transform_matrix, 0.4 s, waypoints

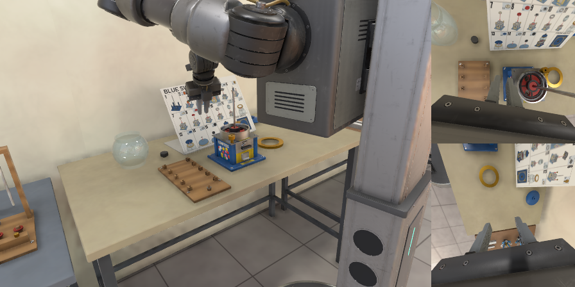R 424 -401 382, 19 -8 -98, 98 1 19, 51. L 501 28 223, 40 -23 -89, -40 -91 6, 14. Base. Camera -277 669 497, 69 -62 -37, -68 -73 -7
right matrix: 0.006 0.981 0.195 0.424 0.997 0.010 -0.081 -0.401 -0.082 0.194 -0.978 0.382; gripper: 0.051
left matrix: 0.824 -0.400 0.402 0.501 -0.329 -0.915 -0.235 0.028 0.461 0.061 -0.885 0.223; gripper: 0.014
base: 0.000 0.000 0.000

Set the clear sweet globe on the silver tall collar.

right matrix: 0.006 0.981 0.195 0.425 0.997 0.010 -0.082 -0.401 -0.082 0.194 -0.977 0.382
left matrix: 0.882 -0.288 0.373 0.617 -0.255 -0.957 -0.138 0.122 0.397 0.027 -0.918 0.216
